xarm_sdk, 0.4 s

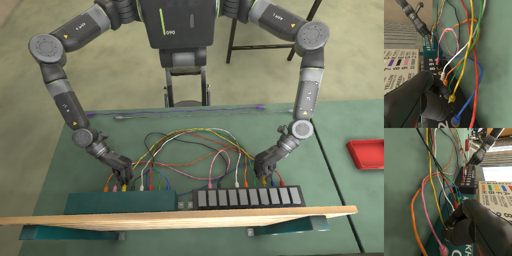R 624 -242 58, 72 2 -69, -1 100 1, 0, tips 15 38 125, 16 55 126, 6 43 74, -10 40 66, -21 39 59. L 638 290 66, 72 -4 -69, 4 100 -2, 1, tips 15 -36 124, 16 -59 125, 7 -45 63, -10 -43 56, -22 -42 51. Base. Camera 832 32 809, -50 -1 -87, 4 100 -3
right.set_servo_cartesian([623.6, -242.3, 57.8, 178.8, 46.3, 179.9])
right.set_gripper_position(0)
right.move_thumb(15.1, 37.9, 124.7)
right.move_index(16.5, 54.6, 126.4)
right.move_middle(6.4, 43.3, 74.2)
right.move_ring(-9.7, 40.4, 66.0)
right.move_little(-21.2, 39.0, 59.4)
left.set_servo_cartesian([638.0, 289.8, 66.1, -178.4, 46.1, 179.1])
left.set_gripper_position(9)
left.move_thumb(15.0, -35.6, 124.0)
left.move_index(16.2, -58.5, 124.9)
left.move_middle(6.6, -44.6, 62.7)
left.move_ring(-10.1, -42.8, 55.6)
left.move_little(-21.9, -41.8, 50.9)
base.move(0.0, 0.0, 0.0)

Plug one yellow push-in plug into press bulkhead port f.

right.set_servo_cartesian([632.9, -243.8, 60.4, 178.8, 46.3, 179.9])
right.set_gripper_position(1)
right.move_thumb(15.5, 44.2, 124.1)
right.move_index(17.7, 48.9, 125.3)
right.move_middle(6.4, 43.3, 74.3)
right.move_ring(-9.7, 40.0, 65.6)
right.move_little(-20.9, 39.0, 59.4)
left.set_servo_cartesian([637.4, 289.6, 66.7, -178.4, 46.1, 179.1])
left.set_gripper_position(0)
left.move_thumb(15.7, -44.9, 121.1)
left.move_index(16.8, -48.7, 122.2)
left.move_middle(6.6, -44.4, 63.0)
left.move_ring(-10.7, -42.2, 56.1)
left.move_little(-22.1, -41.7, 51.3)
base.move(-0.1, 0.0, 0.0)
